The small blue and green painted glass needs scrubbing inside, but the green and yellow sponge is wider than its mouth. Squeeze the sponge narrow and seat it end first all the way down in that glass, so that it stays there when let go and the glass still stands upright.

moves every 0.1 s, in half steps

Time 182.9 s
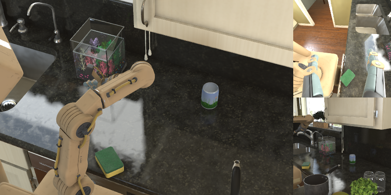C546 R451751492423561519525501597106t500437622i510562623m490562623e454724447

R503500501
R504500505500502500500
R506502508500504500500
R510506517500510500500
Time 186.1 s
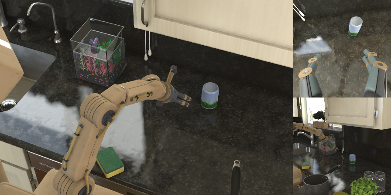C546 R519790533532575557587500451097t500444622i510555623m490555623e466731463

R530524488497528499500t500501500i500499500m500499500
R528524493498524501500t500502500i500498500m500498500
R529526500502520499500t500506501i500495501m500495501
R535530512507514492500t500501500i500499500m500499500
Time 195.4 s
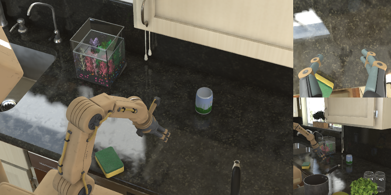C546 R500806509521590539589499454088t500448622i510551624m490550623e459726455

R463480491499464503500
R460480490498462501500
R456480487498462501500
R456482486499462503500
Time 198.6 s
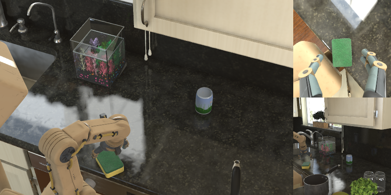C546 R466809493481591537588500547088t500448622i510551624m490550623e443735437

hold
hold
hold
hold
R500516504501498502500t500502500
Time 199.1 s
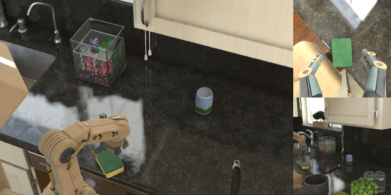C546 R466809493481591537588500547088t500448622i510551624m490550623e443736437

R496534511t500503500i500498500m500498500
R495546513t500504500
R495550513t500511501i500493501m500493501
R498544510t500503500i500497500m500497500
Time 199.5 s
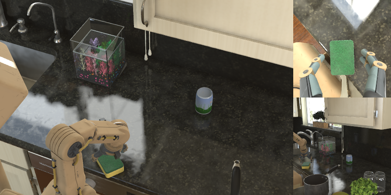C546 R464818495480591537588500548080t500453623i510548624m490548624e448736442

R500534504t500501500i500497500m500496500
R502524499t500499499i500497499m500497499
R502516499
R503508501t500502500i500498500m500498500
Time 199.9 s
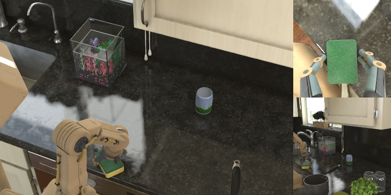C546 R464824496480591537588500548074t500455622i510544623m490543623e450736445

Rt500512500i500491500m500490500
Rt500501500i500498500m500498500
Rt500507500i500493500m500493500
Rt500497500i500498500m500498500
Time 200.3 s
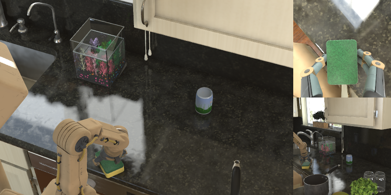C546 R464824496480591537588500548062t500461622i510538623m490538623e451736445

Rt500503500i500493500m500492500
Rt500509500i500489500m500488500
Rt500511500i500488500m500488500
Rt500510500i500488500m500488500
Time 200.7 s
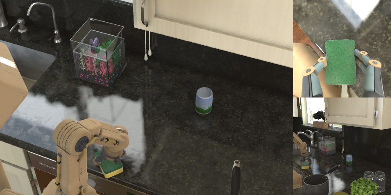C546 R464824496480591537588500548051t500465623i510530624m490530624e451736445

Rt500498500i500488500m500487500
Ri500487499m500487499
Rt500504499i500494499m500494499
Rt500520497i500491497m500491497
